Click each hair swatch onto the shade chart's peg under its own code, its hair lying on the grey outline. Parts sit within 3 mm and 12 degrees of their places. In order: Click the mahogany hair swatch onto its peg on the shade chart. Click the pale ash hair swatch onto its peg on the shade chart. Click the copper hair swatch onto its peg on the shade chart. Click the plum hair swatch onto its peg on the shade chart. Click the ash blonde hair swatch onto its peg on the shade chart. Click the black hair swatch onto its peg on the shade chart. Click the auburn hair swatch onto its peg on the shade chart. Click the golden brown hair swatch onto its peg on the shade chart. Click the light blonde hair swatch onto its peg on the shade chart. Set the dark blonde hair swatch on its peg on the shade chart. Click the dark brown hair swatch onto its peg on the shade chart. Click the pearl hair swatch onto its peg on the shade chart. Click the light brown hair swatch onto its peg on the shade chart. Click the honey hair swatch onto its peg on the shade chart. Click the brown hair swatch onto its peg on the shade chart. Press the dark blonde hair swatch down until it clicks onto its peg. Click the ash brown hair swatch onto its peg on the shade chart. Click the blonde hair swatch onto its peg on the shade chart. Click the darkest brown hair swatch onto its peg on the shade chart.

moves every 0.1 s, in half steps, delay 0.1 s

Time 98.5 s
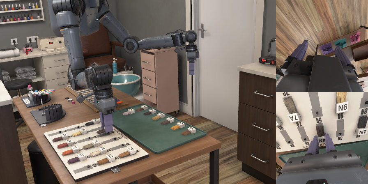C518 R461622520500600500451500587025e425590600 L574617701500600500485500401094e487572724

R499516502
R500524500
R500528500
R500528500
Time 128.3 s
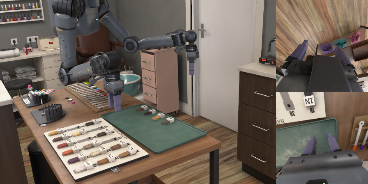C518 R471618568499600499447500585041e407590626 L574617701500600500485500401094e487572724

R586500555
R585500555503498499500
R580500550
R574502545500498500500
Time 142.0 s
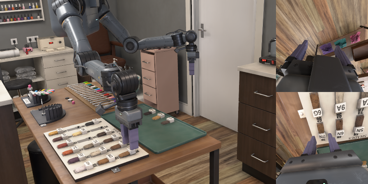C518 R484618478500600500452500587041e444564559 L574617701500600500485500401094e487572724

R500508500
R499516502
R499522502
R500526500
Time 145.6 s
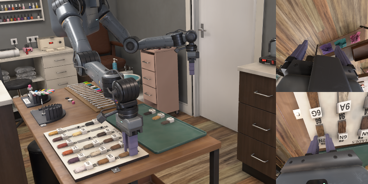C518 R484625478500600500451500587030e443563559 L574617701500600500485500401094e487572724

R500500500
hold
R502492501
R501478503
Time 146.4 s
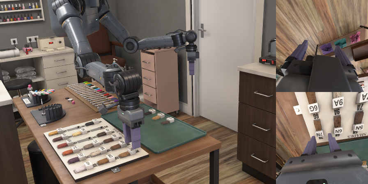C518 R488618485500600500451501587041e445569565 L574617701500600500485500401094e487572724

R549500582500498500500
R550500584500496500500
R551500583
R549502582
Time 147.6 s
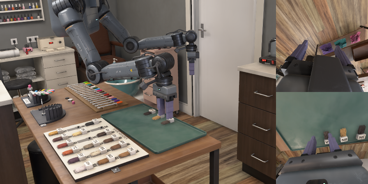C518 R521618539500600500446500584041e450581593 L574617701500600500485500401094e487572724

R515512525
R505512509
R502508501
hold
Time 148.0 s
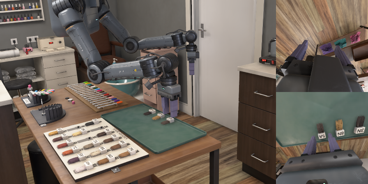C518 R524621544500600500446500584041e450581594 L574617701500600500485500401094e487572724

R500500500
hold
hold
R502508501500496500500
R502516501500492500500
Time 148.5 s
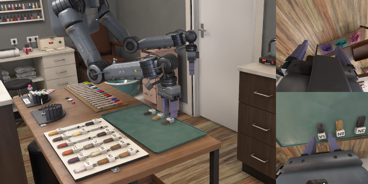C518 R524621544500600500446500584041e450581594 L574617701500600500485500401094e487572724

R502522501
R500524500
R500518500
R500510500
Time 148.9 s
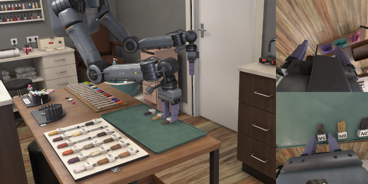C518 R524626544500600500443500582041e450582594 L574617701500600500485500401094e487572724

R500504500
hold
R500500500500500500460
hold
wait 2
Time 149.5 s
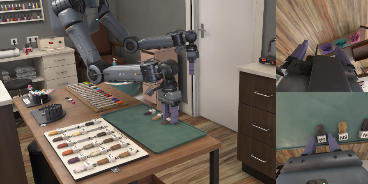C518 R524627544500600500443500582041e450582594 L574617701500600500485500401094e487572724

hold
hold
R500498500
R498486499
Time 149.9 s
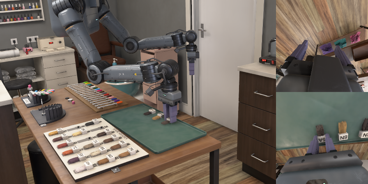C518 R524627544500600500443500582025e450582594 L574617701500600500485500401094e487572724

R495470497
R474460490500502500500e486504493
R450462480e472510493
R425476470499502502500e464514500
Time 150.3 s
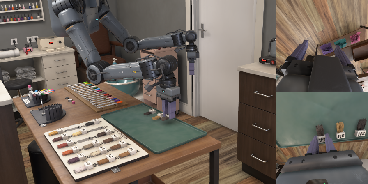C518 R520620542501600500444500583025e446583594 L574617701500600500485500401094e487572724

R413492464499504502500e459516507
R409500463e456516508
R409500463502502501500e459514507
R409500463502504501500
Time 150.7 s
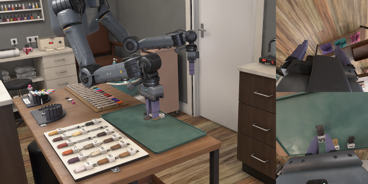C518 R501618534500600500446500584025e437586596 L574617701500600500485500401094e487572724

R409500463
R409500463499504502500
R409500463
R409500463500502500500
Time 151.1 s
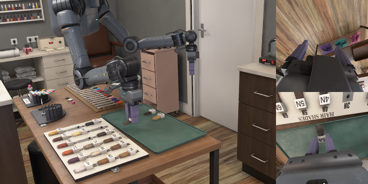C518 R481617526500600500448500585025e430588597 L574617701500600500485500401094e487572724

R411500463500504500500
R411500463
R411500463499502502500
R414502462499502502500
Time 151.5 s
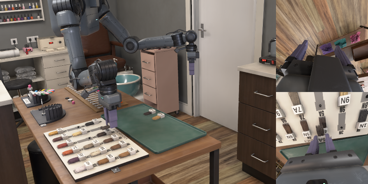C518 R460617518500600500450500586025e426589597 L574617701500600500485500401094e487572724

R423504467500504500500
R442510476
R465516485
R483516494499500502500
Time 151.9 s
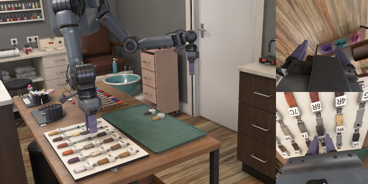C518 R445619512500600501451500587025e424589596 L574617701500600500485500401094e487572724

R496510498
hold
hold
R500500500
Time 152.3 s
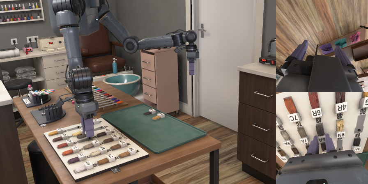C518 R444621511500600500452500587025e423589596 L574617701500600500485500401094e487572724

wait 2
R502504501
R502510501
R502516501
R500518500
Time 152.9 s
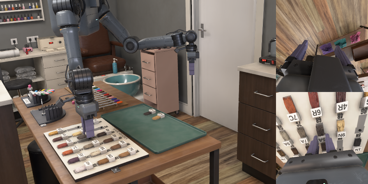C518 R444623511500600500452500587025e423589596 L574617701500600500485500401094e487572724

R500524500
R500528500
R499532502
hold
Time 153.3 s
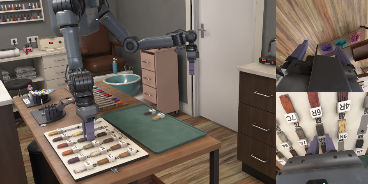C518 R444625511500600501452499587025e423589597 L574617701500600500485500401094e487572724

R500514500
R500500500
R500496500
hold
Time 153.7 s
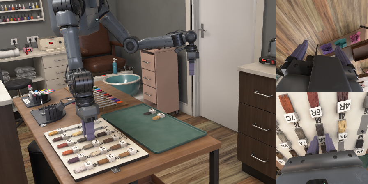C518 R444625511500600500451500587025e423589597 L574618701500600500485500401094e487572724

hold
hold
R500496500500500500516
hold
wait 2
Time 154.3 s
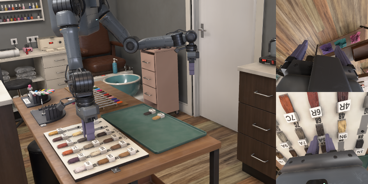C518 R444625511500600500451500587025e423589597 L574617701500600500485500401094e487572724

hold
hold
R500498500
R502486501
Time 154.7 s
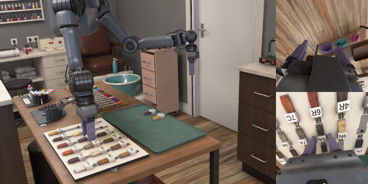C518 R444624511500600500451500587041e423589597 L574617701500600500485500401094e487572724

R508474506
R531472519500498500500
R554476535
R568488547500498500500
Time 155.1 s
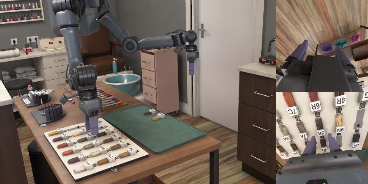C518 R451618515500600500451500587041e424589598 L574617701500600500485500401094e487572724

R576496550500496500500
R577500551
R577500551501498498500
R577500551501496498500
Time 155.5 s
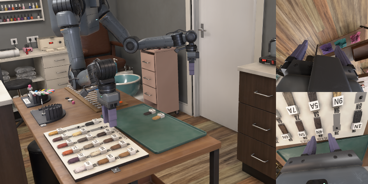C518 R468618527500600500449500586041e426590602 L574617701500600500485500401094e487572724

R577500551
R577500551500498500500
R577500551500496500500
R577500551
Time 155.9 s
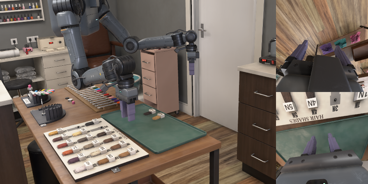C518 R486617538499600499446500584041e429590603 L574617701500600500485500401094e487572724

R577502551501498498500
R577500551501496498500
R577500551
R575502547500498500500
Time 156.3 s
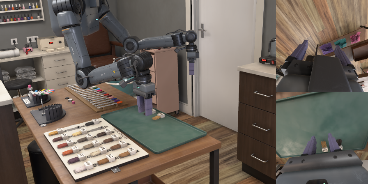C518 R503618550500600500445500583041e435589603 L574617701500600500485500401094e487572724

R569504545500498500500
R552508534501498498500
R532512522501498498500
R515512510
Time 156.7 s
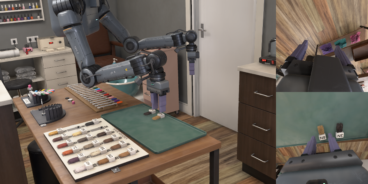C518 R515619557500600500443500582041e440587603 L574617701500600500485500401094e487572724

R505508503
R500504500
hold
hold
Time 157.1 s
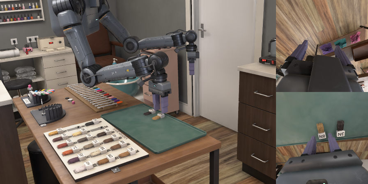C518 R515621558500600500443500582041e440587603 L574617701500600500485500401094e487572724

hold
R500508500500496500500
R499516502500494500500
R499522502
R499524502
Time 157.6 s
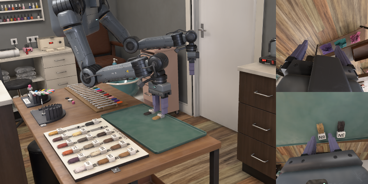C518 R515623558500600500441500581041e439587604 L574617701500600500485500401094e487572724

R500518500
R500512500
hold
hold
